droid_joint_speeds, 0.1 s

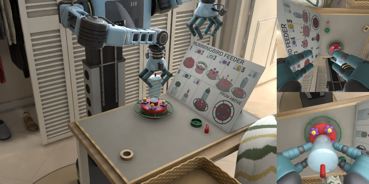R joints 89 12 -103 113 -96 78 -160, 318 28 146, 0 0 -100, 16 99 0, 39, tips 19 -28 112, 19 28 112, -19 28 112, -19 -29 113. L joints 119 42 -98 101 -67 97 -31, 446 157 378, 0 0 -100, 0 -100 0, 45, tips 19 31 115, 19 -31 115, -19 -31 115, -19 31 115. Torso joints 730. Base. Camera 1225 -672 711, -73 50 -46, 55 83 1

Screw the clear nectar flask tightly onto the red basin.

[-0.06, 0.00, 0.01, -0.01, -0.04, 0.02, 1.08, 0.80, 0.000, 0.055, -0.045, 0.000, -0.080, -0.060, 0.000, -0.081, -0.060, 0.000, 0.076, -0.067, 0.00, -0.01, 0.00, -0.02, 0.00, 0.00, -0.01, 0.59, 0.000, 0.000, 0.000, 0.000, 0.000, 0.000, 0.000, 0.000, 0.000, 0.000, 0.000, 0.000, 0.000, 0.000, 0.000, 0.00]
